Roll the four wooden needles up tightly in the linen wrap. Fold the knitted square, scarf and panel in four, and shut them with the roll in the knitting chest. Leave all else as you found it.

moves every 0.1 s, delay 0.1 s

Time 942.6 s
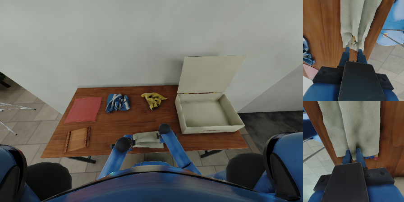C554 R521713306500600500495500600024e559654236 L463695298499595531505531405026e433647207

hold
R500499500
hold
hold
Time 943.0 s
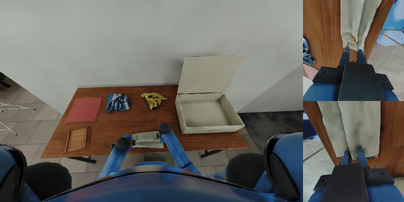C554 R521713306500600500495500600027e558654236 L463695298499595531505531405026e433647207

hold
hold
hold
L498501501499500500497
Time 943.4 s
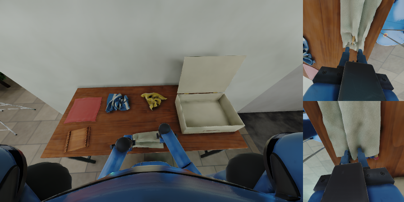C554 R521713306500600500495500600027e558654236 L463695298499595531505531405026e433647207

L495503502498500500500
L493506503496500500500
L491507503494500500487
L489508504493500500500
